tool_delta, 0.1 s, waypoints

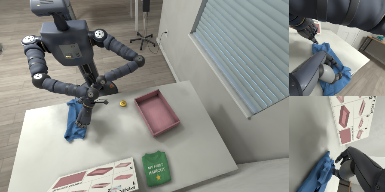R -362 822 291, -64 75 -16, 23 -2 -97, 9, tips 15 29 124, 15 64 125, 6 43 74, -10 40 66, -22 39 60. L -434 833 479, -81 58 1, 4 5 100, 9, tips 15 -29 124, 15 -64 126, 6 -43 74, -10 -40 66, -21 -39 60. Base. Camera 1677, 4 85 53, 100 -5 0

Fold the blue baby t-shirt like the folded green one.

R492501496499508500501t500499500i500500500m500500500r500500500l500500500 L500500493500494500501t500500500i500500500m500500500r500499499l500500500 B499500500
